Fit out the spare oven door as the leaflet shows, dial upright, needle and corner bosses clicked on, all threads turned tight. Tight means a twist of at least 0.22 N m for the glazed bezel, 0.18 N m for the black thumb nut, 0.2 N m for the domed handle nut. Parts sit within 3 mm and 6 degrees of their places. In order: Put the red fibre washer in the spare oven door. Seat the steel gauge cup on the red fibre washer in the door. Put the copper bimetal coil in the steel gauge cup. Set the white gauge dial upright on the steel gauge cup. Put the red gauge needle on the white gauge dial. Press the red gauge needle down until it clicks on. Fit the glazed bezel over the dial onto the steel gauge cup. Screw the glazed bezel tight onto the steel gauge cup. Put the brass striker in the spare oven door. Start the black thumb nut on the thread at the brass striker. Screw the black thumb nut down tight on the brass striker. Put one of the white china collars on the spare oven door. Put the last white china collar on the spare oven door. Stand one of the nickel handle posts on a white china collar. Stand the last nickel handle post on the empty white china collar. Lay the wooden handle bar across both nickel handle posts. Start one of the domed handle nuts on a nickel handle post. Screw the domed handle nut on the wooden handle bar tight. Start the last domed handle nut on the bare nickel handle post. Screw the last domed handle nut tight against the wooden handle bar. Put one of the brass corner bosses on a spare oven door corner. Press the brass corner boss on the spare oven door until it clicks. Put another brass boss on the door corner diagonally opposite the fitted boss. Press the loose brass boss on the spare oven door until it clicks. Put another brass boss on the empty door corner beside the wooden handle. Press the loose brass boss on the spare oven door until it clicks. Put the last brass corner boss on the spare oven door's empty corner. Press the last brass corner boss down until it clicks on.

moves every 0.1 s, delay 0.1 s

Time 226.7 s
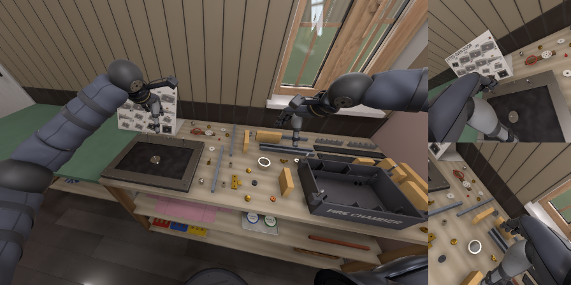C542 R566581350500600500483500599096t515488623i521606624m504606625r487607622l472604602e621512266 L450577365500600500517500401096t515512623i521394624m504394625r487393622l472396602e399566293 E490542

hold
R501500500
R505499500500501500500
R511498499501502500500e509510493
R518498498501502500500e515519489
R523500497501502500500e518526487
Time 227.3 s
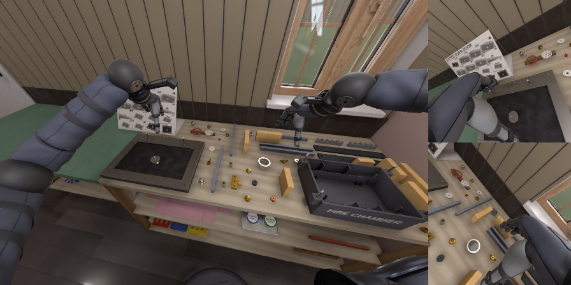C542 R569580350500600501485499599096t515488623i521606624m504606625r487607622l472604602e623514265 L450577365500600500516500401096t515512623i521394624m504394625r487393622l472396602e400566293 E490542

R525502496501502500500e520533486
R524505496501502501500e520540488
R520508496500501501500e518547492
R514511496499499501500e515552496
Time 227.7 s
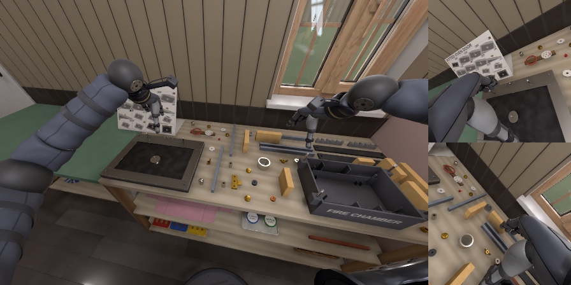C542 R577581349499600502487498599096t515488623i521606624m504606625r487607622l472604602e631528259 L450577365500600500516500401096t515512623i521394624m504394625r487393622l472396602e399566293 E490542

R505513497498496501500e510554503
R496514500498494500500e504553511
R489513501499493500500e499552517
R483511502499492500500e495548519
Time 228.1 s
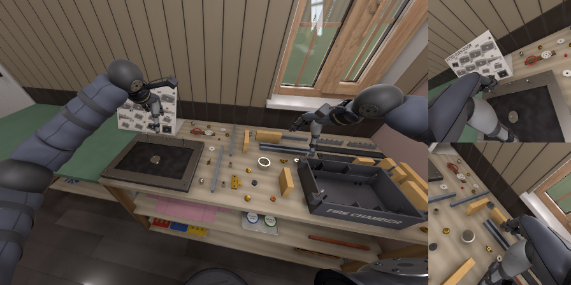C542 R581586348497600501482499598096t515488623i521606624m504606625r487607622l472604602e636551261 L450577365500600500516500401096t515512623i521394624m504394625r487393622l472396602e399566293 E490542

R478507504500490499500e490541524
R476504504500490498500e488533525
R477502504500491498500
R481500503500493499500
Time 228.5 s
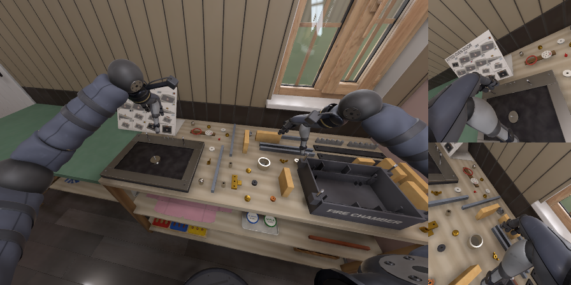C542 R572590349498600500469500595096t515488623i521606624m504606625r487607622l472604602e632569270 L450577365500600500517500401096t515512623i521394624m504394625r487393622l472396602e399566293 E490542

R487499501500495499500
R493499500500497499500
hold
hold
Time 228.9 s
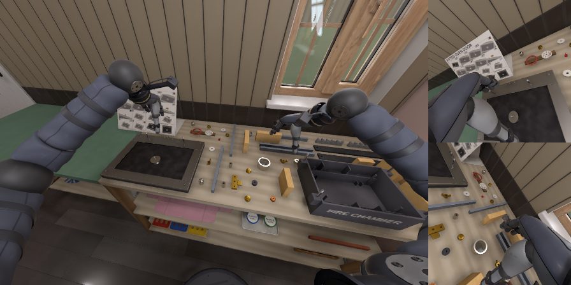C542 R566590350500600500461500592096t515488623i521606624m504606625r487607622l472604602e628574276 L450578365500600500516500401096t515512623i521394624m504394625r487393622l472396602e399566293 E490542

R500500500
B504500506
B514500521
L498501501 B525501540
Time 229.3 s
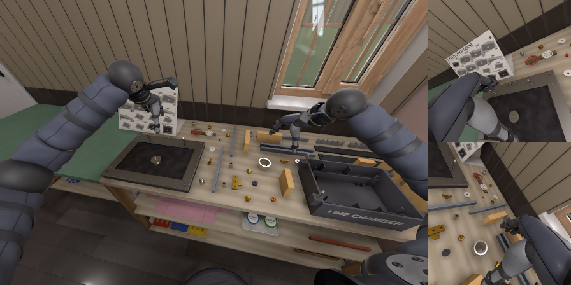C542 R566590350500600500461500592096t515488623i521606624m504606625r487607622l472604602e628575276 L449577366500600500516500401096t515512623i521394624m504394625r487393622l472396602e400566294 E490542

R496502504 B535502554
L495503504 B540502561
R497500502 L497501501 B541502562
B538502558
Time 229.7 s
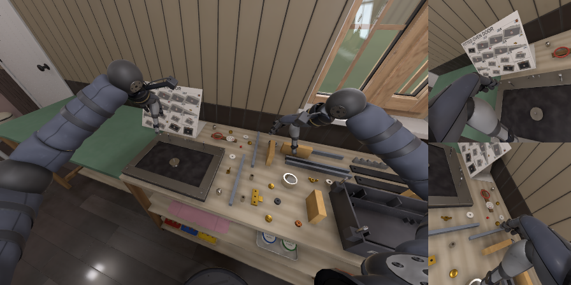C542 R566590350500600500461500592096t515488623i521606624m504606625r487607622l472604602e628575277 L449578365500600500517500401096t515512623i521394624m504394625r487393622l472396602e399566292 E490542

B530501547
L501499498 B519501529
R502499497 B508500512
R504498496 L504497497
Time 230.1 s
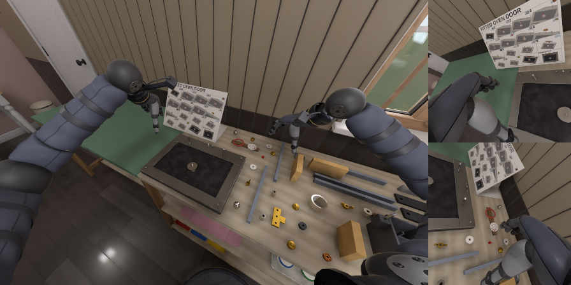C543 R566590350501600499461501592096t515488623i521606624m504606625r487607622l472604602e629575275 L449578365500600500516500401096t515512623i521394624m504394625r487393622l472396602e400566292 E490542

hold
hold
hold
hold
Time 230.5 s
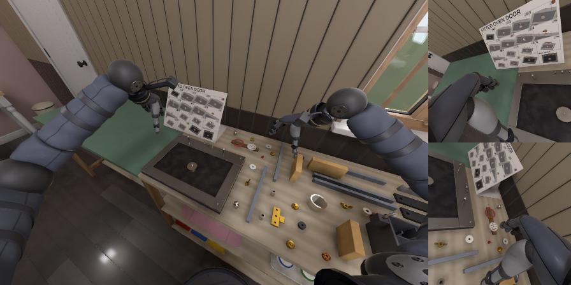C542 R566590350500600500461500592096t515488623i521606624m504606625r487607622l472604602e628575277 L449577365500600500516500401096t515512623i521394624m504394625r487393622l472396602e399566293 E490542

hold
hold
hold
Rr500498500
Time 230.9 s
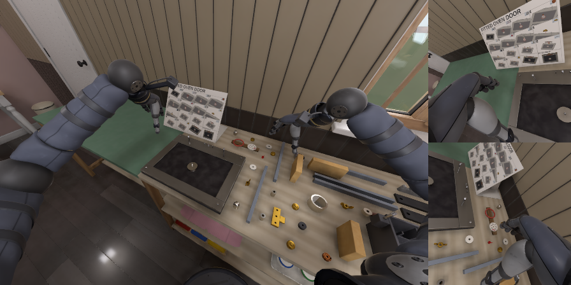C542 R566590350500600500461500592096t515488623i521606624m504606625r487607622l472604602e628575277 L449577365500600500516500401096t515512623i521394624m504394625r487393622l472396602e399566293 E490542

Ri501500500m501500500r500475500l501490505
Ri502500500m502500500r501445484l504460505
Ri502500500r502441458l507438483
Rr502463446l506449456
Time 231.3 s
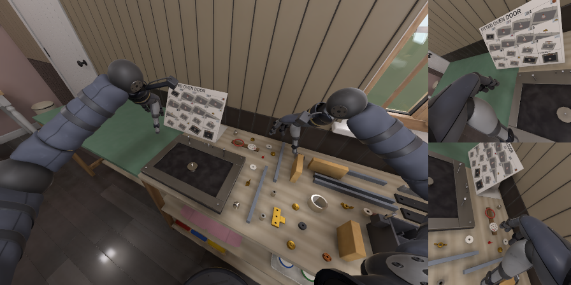C542 R566590350500600500461500592096t515488623i522605624m505606625r488577620l473589609e628575277 L450578365500600500516500401096t515512623i521394624m504394625r487393622l472396602e399566293 E490542

Rr501488463l503477457
Rl500498474
Rr500501497l500500494
R499501502t500505501i500492501m500495500r501501499l500501496 L499501498
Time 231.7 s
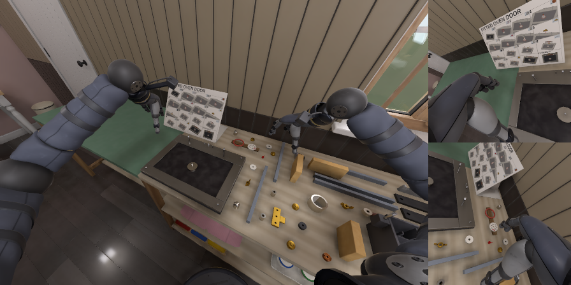C542 R566590350500600500461500592096t515488623i523606624m506606625r490540567l478539562e628575277 L450578365500600500516500401096t515512623i521394624m504394625r487393622l472396602e399566293 E490542

R496504510t500510501m500490500 L493504492
R491509521t500508501i501493501m500495500 L485508485500499500500
R485514532t500505500m500495500 L477512477500498500500
R481517540t500505501i500497500r500500499 L471514471500498500500
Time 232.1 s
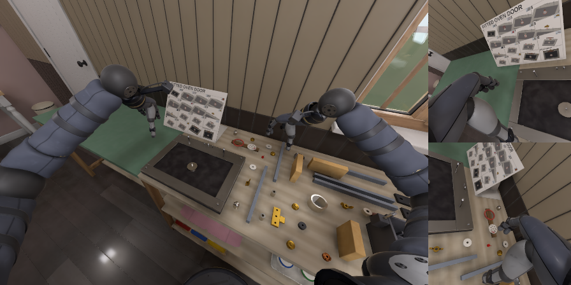C542 R565592355500600500462500592087t515496624i523597625m506599625r490541567l478539560e625578281 L446579362500600500517500401096t515512623i521394624m504394625r487393622l472396602e396568290 E490542

R480519544t500512501i499493500m500493500r499500497l501500498 L468516467500498500500
R480520545t500499500i500500499m500499500r499500500l501500500 L467516466499497500500
R481521546i500502500 L468517465499497500500
R481521546r500500501 L468517466499497500500
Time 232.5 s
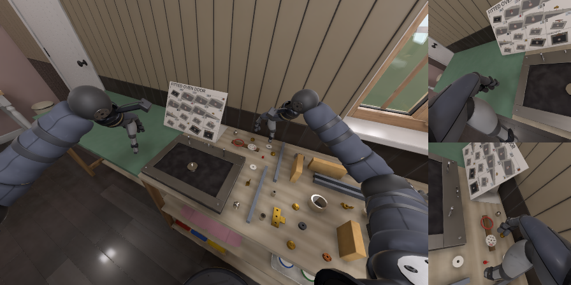C542 R556601375500600499461501592077t515502625i523593625m506595625r490540565l479539559e612586295 L432587347500600500521500402096t515512623i521394624m504394625r487393622l472396602e383573277 E490542

R481522545 L467517466499497500500
R481524544 L467516466500497500500e474497451
R482528542 L468516465500497500500e476492448
R483532540 L468517465499497500500
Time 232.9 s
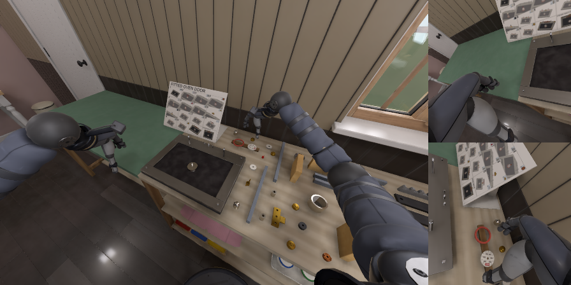C542 R549609392500600499461501592083t515498624i524595626m506596625r490540566l479539559e597588306 L419593334500600500525501403096t515512623i521394624m504394625r487393622l472396602e371575257 E490542

R485537536 L468517466499497500500
R488541530 L468516467500497500500
R492542521 L471514469
R496540513 L475511474500499500500
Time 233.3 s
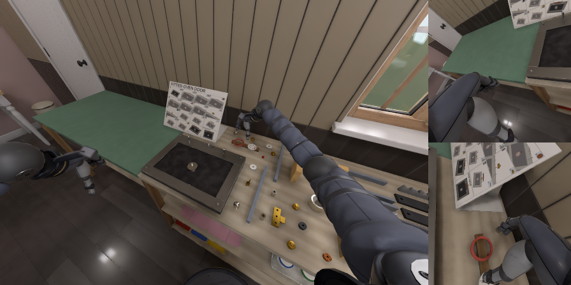C542 R542626409500600499461501592083t515498624i523595626m506596625r490540566l479539559e582589313 L404601318500600500530500405096t515512623i521394624m504394625r487393622l472396602e363568233 E490542

R499533507 L481509480500499500500
R500524503 L487507486
R501512501 L493504492
R500504500
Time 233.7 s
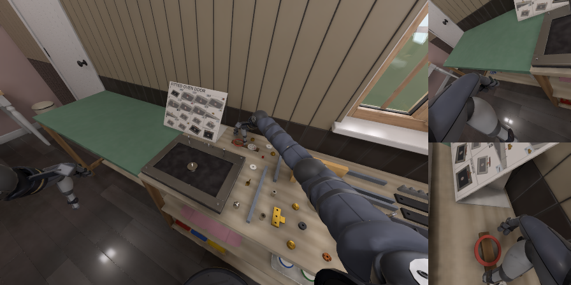C542 R541639411500600499461501592083t515498624i523595626m506596625r490540566l479539559e576592314 L396605310500600500531500405096t515512623i521394624m504394625r487393622l472396602e362557217 E490542

hold
L500500501500499500500
hold
L500499500
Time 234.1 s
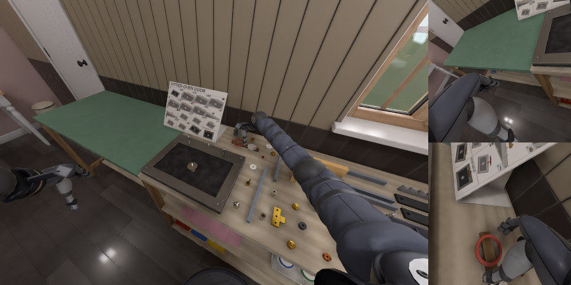C542 R541639412500600500461500592083t515498624i523595626m506596625r490540566l479539559e576593314 L396605310500600500531500405096t515512623i521394624m504394625r487393622l472396602e362556216 E490542

hold
R499501500
R497503501
R496504502
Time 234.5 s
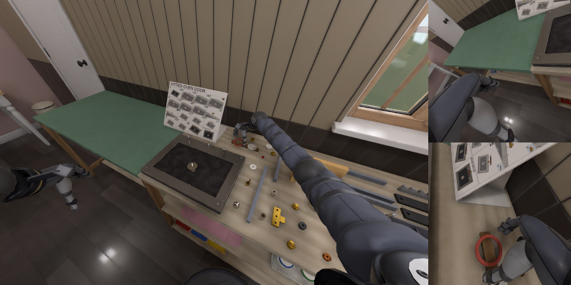C542 R541639412500600500461500592083t515498624i523595626m506596625r490540566l479539559e575593314 L396605310500600500531500405096t515512623i521394624m504394625r487393622l472396602e362556216 E490542

R498505501
R499505500
R500505500
R500505500
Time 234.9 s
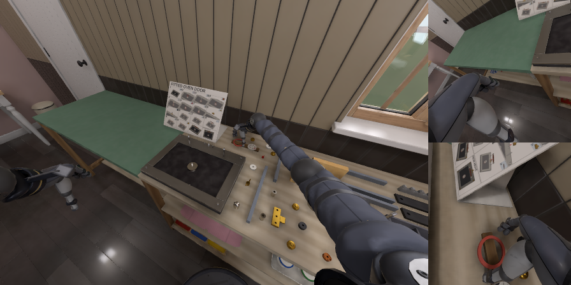C542 R539642412500600500461500592083t515498624i524595626m506596625r490540566l479539559e574593314 L396605310500600500531500405096t515512623i521394624m504394625r487393622l472396602e362556216 E490542

R500505500
R500505500
R500505500
R500506500
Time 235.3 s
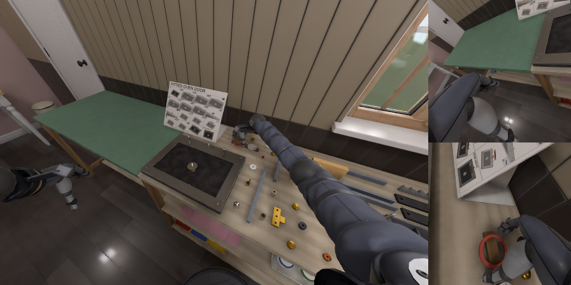C542 R539644412500600500461500592083t515498624i523595626m506596625r490540566l479539559e573593314 L396605310500600500531500405096t515512623i521394624m504394625r487393622l472396602e362556216 E490542

R500506500
R500505500
R500505500
R501505499
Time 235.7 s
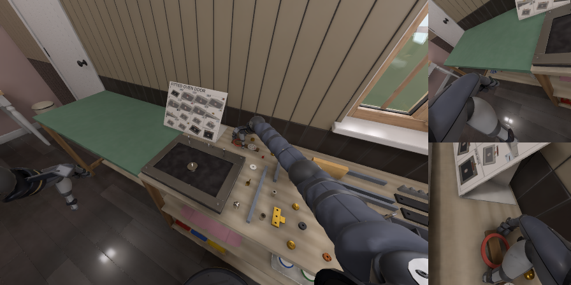C542 R539646412500600500461500592083t515498624i523595626m506596625r490540566l479539559e572594314 L396605310500600500531500405096t515512623i521394624m504394625r487393622l472396602e362556216 E490542

R501505499
R501507500m501500500
R500500500
Rm501500501
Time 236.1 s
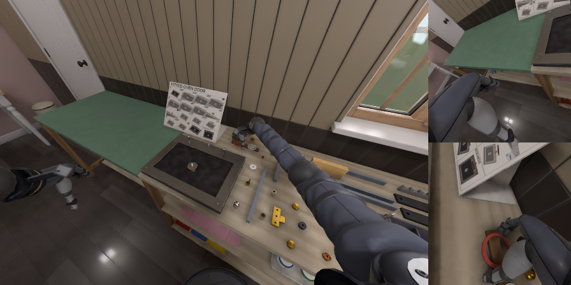C542 R539647413500600501461499592083t515498624i523595626m506596625r490540566l479539559e572594315 L396605310500600501531501405096t515512623i521394624m504394625r487393622l472396602e362556217 E490542

hold
hold
hold
hold
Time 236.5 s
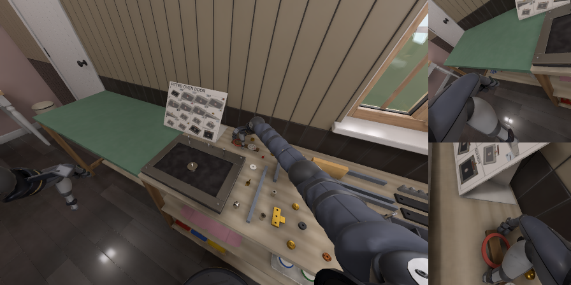C542 R539646412500600500461500592083t515498624i523595626m507596625r490540566l479539559e572594314 L396605310500600500531500405096t515512623i521394624m504394625r487393622l472396602e362556217 E490542

R500498499
R500496498m499500500
R501496499
hold
hold
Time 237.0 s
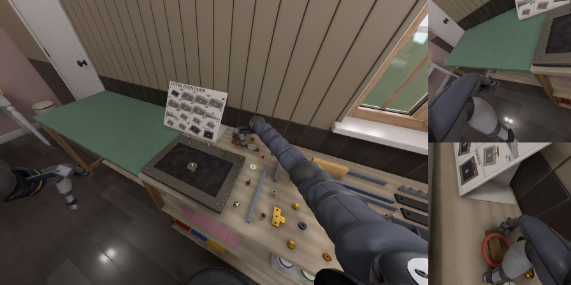C542 R539646412500600500461500592083t515498624i523595626m506596625r490540566l479539559e573594314 L396605310500600500531500405096t515512623i521394624m504394625r487393622l472396602e362556216 E490542

hold
Rt500504500i500497500m500496500
Rt500505500i500496500m500495500
Ri500496500m500495500
Rt500504500i500496500m501495500
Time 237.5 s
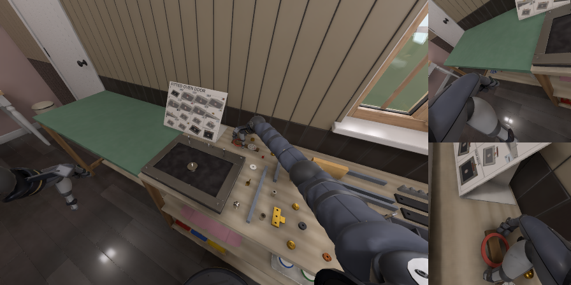C542 R539645412500600500461500592077t515501625i523593626m506593625r490540566l479539559e573594314 L396605310500600500531500405096t515512623i521394624m504394625r487393622l472396602e362556216 E490542

Rt500504500i500496500m501495500
Rt500504500i500496500m500495500
Rt500504500i500496500m500495500
Rt500504500i500496500m500495500
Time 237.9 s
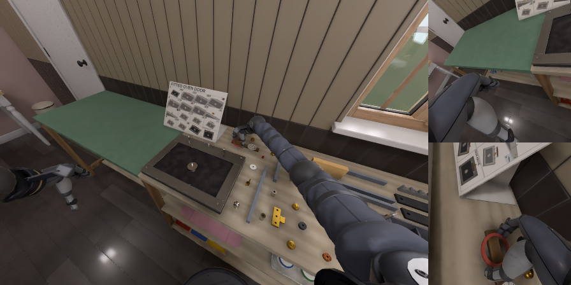C542 R539645412500600500461500592065t515506625i523587626m506586625r490540566l479539559e573594314 L396605310500600500531500405096t515512623i521394624m504394625r487393622l472396602e362556216 E490542

Rt500504500i500496500m500495500
Rt500499500i500496500m500500499
Rt500502500i500499500m500499500
Rt500509500i500498500m500496500r500500498l500500499
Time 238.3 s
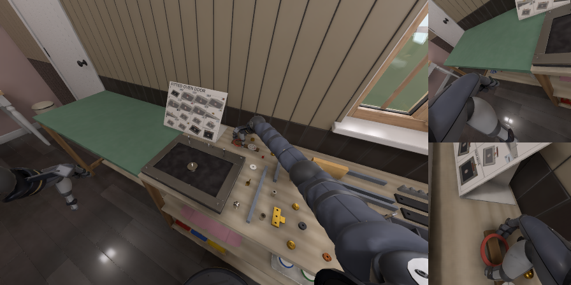C542 R539645412500600500461500592063t515506624i523584626m506584625r490540566l479539559e573594314 L396605310500600500531500405096t515512623i521394624m504394625r487393622l472396602e362556216 E490542

Rt500516499i500496499m500493499r500500497l500500497
Rt500516499i500494500m500493499r500500497
Rt501516499i499493500m500491498r500500497l501500497
Ri499492500r500500497
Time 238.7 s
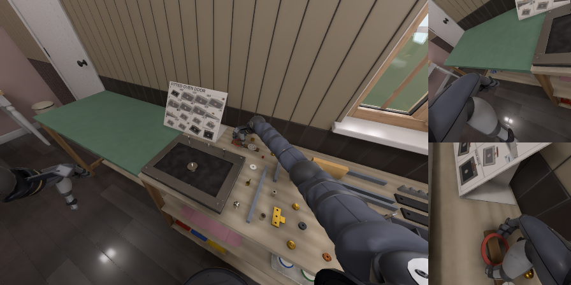C542 R539645412500600500461500592060t515509624i524584625m506583625r490540563l479539557e573594314 L396605310500600500531500405096t515512623i521394624m504394625r487393622l472396602e362556216 E490542

R500498500l501501498
R499488500r500500497l500501498
R499476499
R495463496r500501497l500500498
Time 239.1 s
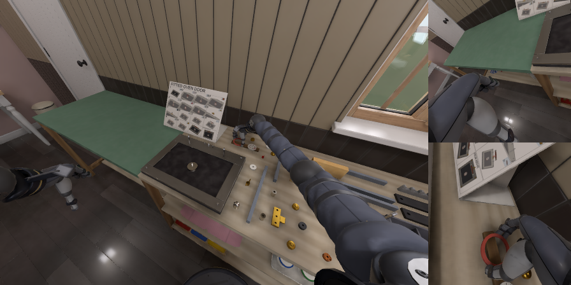C542 R539642412500600500461500592059t516509624i524584626m506583625r490540560l479540554e574594314 L396605310500600500531500405096t515512623i521394624m504394625r487393622l472396602e362556216 E490542

R490456492
R481455486r500501498l500501498
R473459480
R467468474
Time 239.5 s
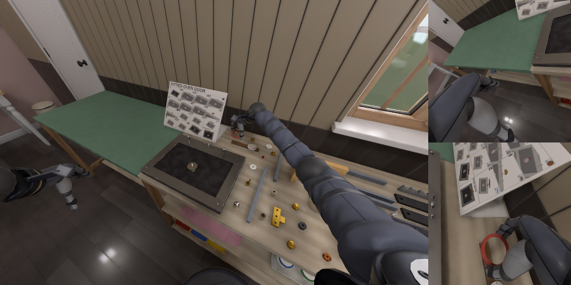C542 R533624407500600500461500592059t516509624i524584626m506583625r490541557l478541552e577591314 L396605310500600500531500405096t515512623i521394624m504394625r487393622l472396602e362556216 E490542

R462477471r500501499l500501499
R459485469
R457490468
R456495467e488506500
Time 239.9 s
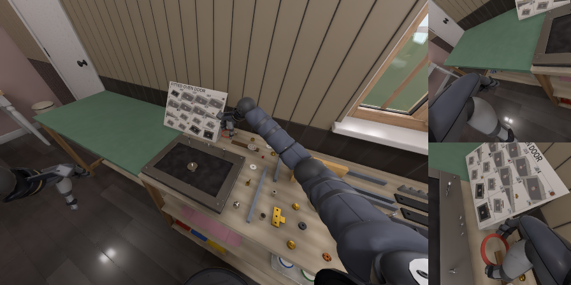C542 R517615395500600500462500592059t516509624i524584626m506583625r490542556l478542551e576592314 L396605310500600500531500405096t515512623i521394624m504394625r487393622l472396602e362556216 E490542

R457499467
R457501467
R457504467
R457507467
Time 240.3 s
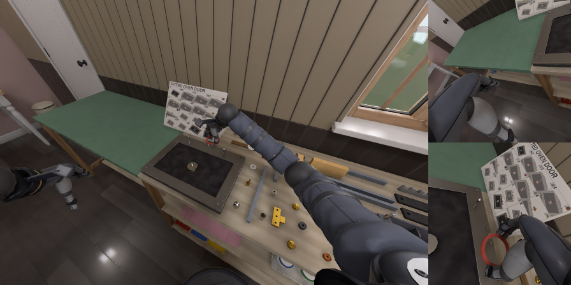C542 R498614380500600500462500592059t516509624i524584626m506583625r490542556l478542551e569596314 L396605310500600500531500405096t515512623i521394624m504394625r487393622l472396602e362556216 E490542

R458512468
R460519470
R465526473
R475534480
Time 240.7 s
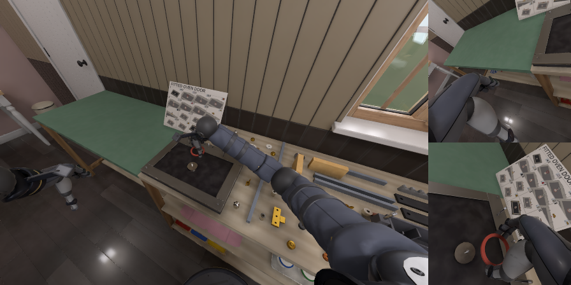C542 R480621367500600500461500592059t516509624i524584626m506583625r490542556l478542551e559601312 L396605310500600500531500405096t515512623i521394624m504394625r487393622l472396602e362556216 E490542

R486537489
R495533495e501510492
R499524499
R501513500
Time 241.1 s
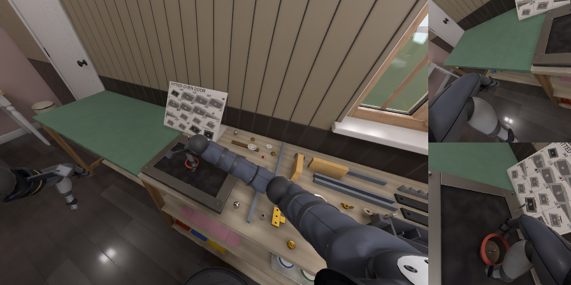C542 R475635363500600500461500592059t516509624i524584626m506583625r490542556l478542551e555607308 L396605310500600500531500405096t515512623i521394624m504394625r487393622l472396602e362556216 E490542

hold
hold
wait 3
R500499501
hold
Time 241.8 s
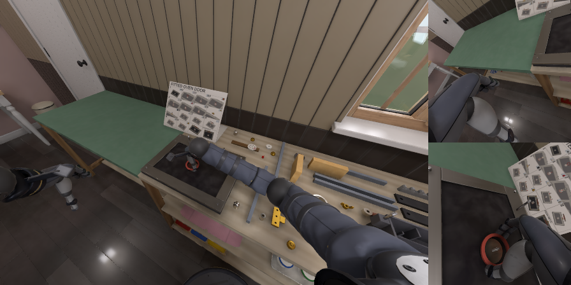C542 R475637363500600500461500592059t516509624i524584626m506583625r490542556l478542551e556608307 L396605310500600500531500405096t515512623i521394624m504394625r487393622l472396602e362556216 E490542

hold
hold
R500501499
R499503498
R499505498
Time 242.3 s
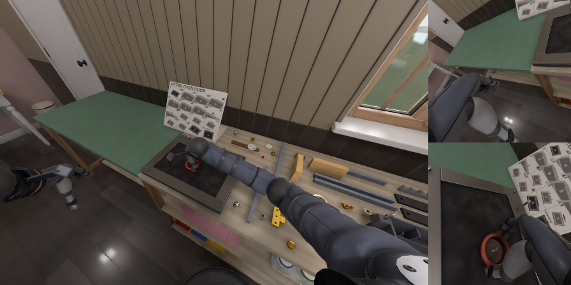C542 R475637363500600500461500592059t516509624i524584626m506583625r490542556l478542551e556608307 L396605310500600500531500405096t515512623i521394624m504394625r487393622l472396602e362556216 E490542

R499505499
R500506499
R500506500
R501505500
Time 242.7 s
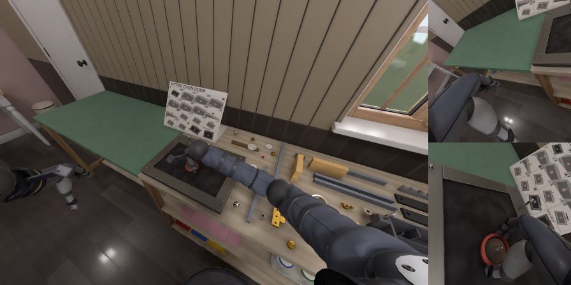C542 R474639363500600500461500592059t516509624i524584626m506583625r490542556l478542551e556609306 L396605310500600500531500405096t515512623i521394624m504394625r487393622l472396602e362556216 E490542

hold
hold
R500500500
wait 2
Rt500514499i499494500m500492499r499501500
Rt500506500i500497500m500496500
Rt500499500i500501500m500501500r500499500
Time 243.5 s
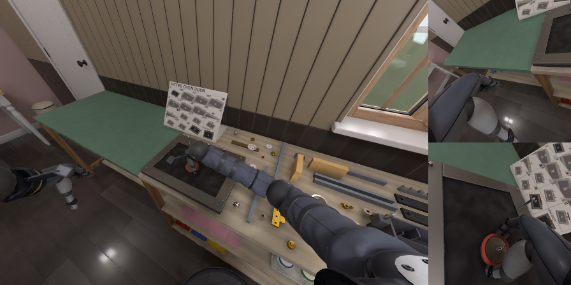C542 R474641363500600500461500592060t516508624i523584626m506583625r490543556l478542551e556609306 L396605310500600500531500405096t515512623i521394624m504394625r487393622l472396602e362556216 E490542

Rt500498500i500502500m500502500r501499500
Rt500498500i500503500m500503500
Rt500497500i500504500m500504500
Rt500494500i500507500m500509500r500500503l500499501
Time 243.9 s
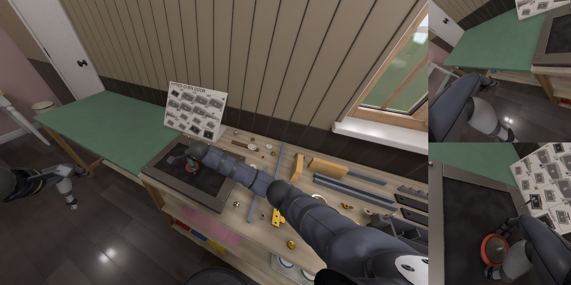C542 R474641363500600500461500592065t515506624i524586626m506585625r491542556l478542551e556609306 L396605310500600500531500405096t515512623i521394624m504394625r487393622l472396602e362556216 E490542

Rt500495500m500509500r499499504l501498505
Rm500508500r499499507l500498504
Rl501498506
Rr500499504
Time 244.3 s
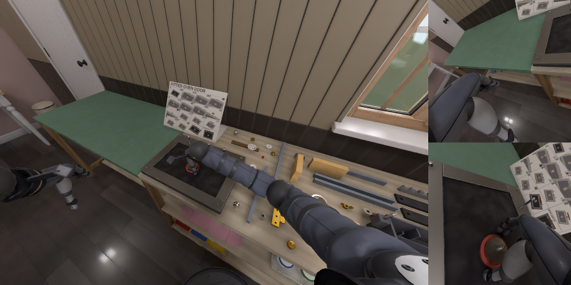C542 R474641363500600500461500592077t515501625i524592626m506594625r490541561l478540554e556609306 L396605310500600500531500405096t515512623i521394624m504394625r487393622l472396602e362556216 E490542

R500492500r500500502l501500504
R500481500m499500500r500500502l500500502
R502466500m500498500
R505456501m500497500r500500501
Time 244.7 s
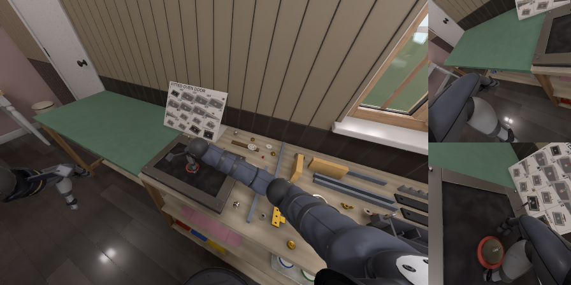C542 R474635362500600500461500592079t515500624i524593626m506596625r490540565l479539559e556608307 L396605310500600500531500405096t515512623i521394624m504394625r487393622l472396602e362556216 E490542

R516454503
R529458504
R540466506m500499500
R547474507e536489503
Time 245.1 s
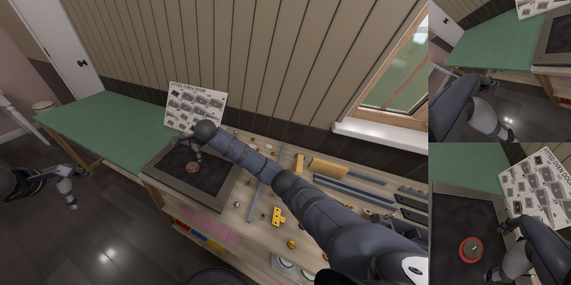C542 R483617364500600500461500592077t515500624i524593626m506593625r490540566l478539559e560602311 L396605310500600500531500405096t515512623i521394624m504394625r487393622l472396602e362556216 E490542

R550480507
R552485508
R553489508
R553491508
